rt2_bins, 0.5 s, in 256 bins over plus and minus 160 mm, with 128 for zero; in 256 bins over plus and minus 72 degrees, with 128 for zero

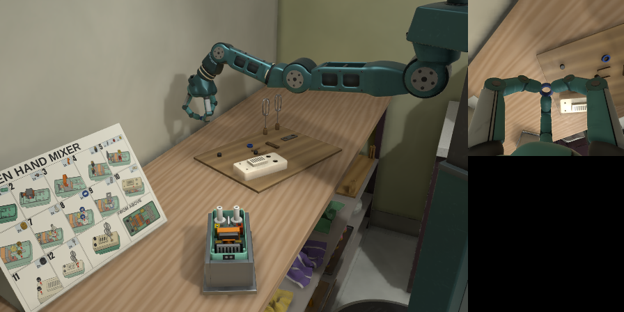R 662 338 154, 2 2 -100, -65 -76 -3, 18, tips 0 -17 136, 15 9 136, -15 9 136. Base. Camera -552 998 702, 75 -49 -45, -55 -84 -1

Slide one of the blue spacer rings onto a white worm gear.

0 128 128 162 128 128 128 249 128 128 128 128 128 127 128 128 128 128 128 128
